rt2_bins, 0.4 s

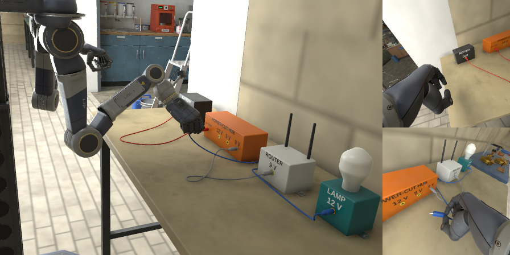R 494 -221 84, 34 14 -93, 39 -92 1, 0, tips 17 36 107, 20 53 108, 7 44 64, -10 42 57, -22 41 52. L 309 329 195, 22 -32 -92, -97 -9 -21, 5, tips 18 -32 106, 18 -62 108, 6 -43 74, -10 -40 66, -21 -39 59. Base. Camera -41 -1259 499, 43 85 -32, 90 -43 7

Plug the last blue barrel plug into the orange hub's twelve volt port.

0 141 152 112 125 133 46 254 128 129 127 128 128 128 128 128 127 128 128 128 128 128 128 128 128 128 128 128 128 241 128 128 128 128 128 128 128 128 128 128 128 128 128 128 128 128 128 128
